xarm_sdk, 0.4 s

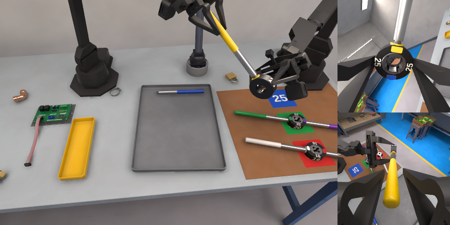R 340 -11 384, 49 56 -66, 80 -59 10, 33. L 430 103 277, 75 -66 4, -44 -53 -73, 59. Camera 839 -132 647, -67 -1 -75, 2 100 -2
right.set_servo_cartesian([340.4, -11.0, 384.3, 171.5, -47.8, 60.3])
right.set_gripper_position(424)
left.set_servo_cartesian([430.2, 103.0, 277.4, -87.2, -43.4, -133.3])
left.set_gripper_position(765)

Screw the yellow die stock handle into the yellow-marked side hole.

right.set_servo_cartesian([341.4, -10.5, 380.7, 170.8, -47.7, 60.9])
left.set_servo_cartesian([430.3, 103.0, 277.4, -87.2, -43.6, -133.4])
left.set_gripper_position(636)
